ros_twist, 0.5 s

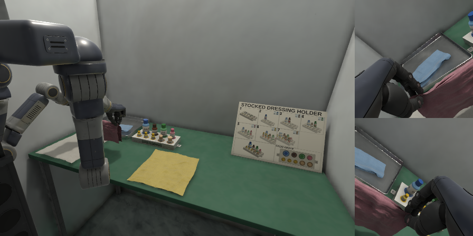R 408 -59 174, 26 -1 -97, 97 -1 26, 0, tips 15 31 124, 23 45 124, 6 45 125, -10 43 56, -22 42 51. L 410 152 174, 25 -1 -97, -97 2 -25, 0, tips 16 -32 124, 24 -46 124, 6 -48 124, -10 -43 56, -22 -42 51. Base. Camera -319 -621 541, 89 29 -36, 32 -95 3

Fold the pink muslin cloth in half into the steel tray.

right_twist: {linear: {x: 0.119, y: 0.144, z: 0.024}, angular: {x: 0.00, y: -0.23, z: 0.02}}
right_gripper: {position: 0.000}
right_thumb: {thumb_x: 0.000, thumb_y: 0.000, thumb_z: 0.000}
right_index: {index_x: 0.000, index_y: 0.000, index_z: 0.000}
right_middle: {middle_x: 0.000, middle_y: 0.000, middle_z: 0.000}
right_ring: {ring_x: 0.000, ring_y: 0.000, ring_z: 0.000}
right_little: {little_x: 0.000, little_y: 0.000, little_z: 0.000}
left_twist: {linear: {x: 0.117, y: 0.145, z: 0.024}, angular: {x: -0.01, y: -0.25, z: 0.01}}
left_gripper: {position: 0.000}
left_thumb: {thumb_x: 0.000, thumb_y: 0.000, thumb_z: 0.000}
left_index: {index_x: 0.000, index_y: 0.000, index_z: 0.000}
left_middle: {middle_x: 0.000, middle_y: 0.000, middle_z: 0.000}
left_ring: {ring_x: 0.000, ring_y: 0.000, ring_z: 0.000}
left_little: {little_x: 0.000, little_y: 0.000, little_z: 0.000}
cmd_vel: {linear: {x: 0.000, y: 0.000}, angular: {z: 0.000}}
